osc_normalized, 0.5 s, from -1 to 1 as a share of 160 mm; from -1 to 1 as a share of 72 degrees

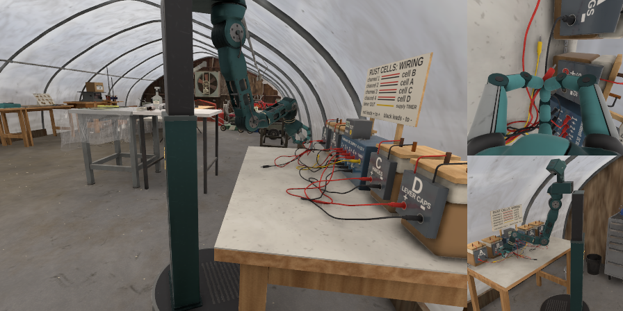R 568 110 92, 72 -19 -67, 35 -73 59, 3, tips 0 -12 136, 6 4 134, -8 5 137. Base. Camera -205 -926 327, 31 92 -25, 95 -32 2

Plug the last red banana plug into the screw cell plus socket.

[0.174, -0.215, -0.095, 0.002, -0.017, -0.389, 1.00, 0.000, 0.021, -0.008, -0.022, -0.012, -0.009, 0.019, -0.013, -0.019, 0.000, 0.000, 0.000]
